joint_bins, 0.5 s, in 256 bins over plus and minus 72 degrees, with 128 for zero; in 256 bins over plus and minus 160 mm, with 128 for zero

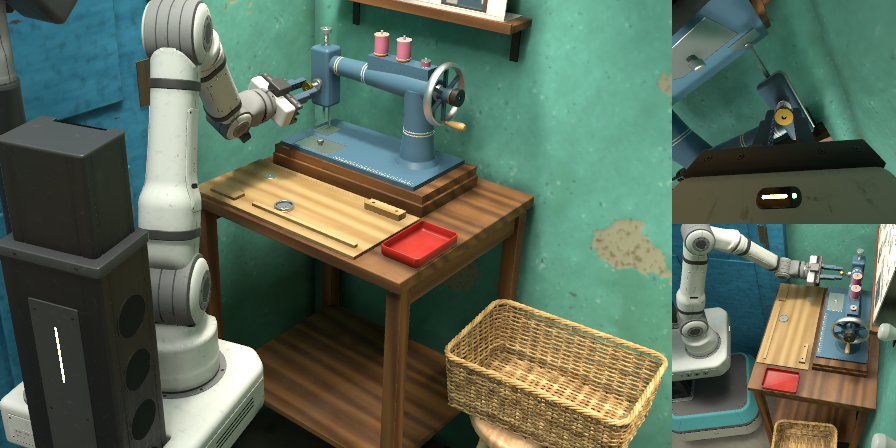R joints -15 14 123 -139 55 -1, 673 40 170, 96 -29 0, 26 86 43, 25. Torso joints 224. Base. Camera -974 -716 793, 82 34 -46, 39 -92 1

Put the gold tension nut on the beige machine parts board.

128 127 129 128 129 156 1 128 128 128 128
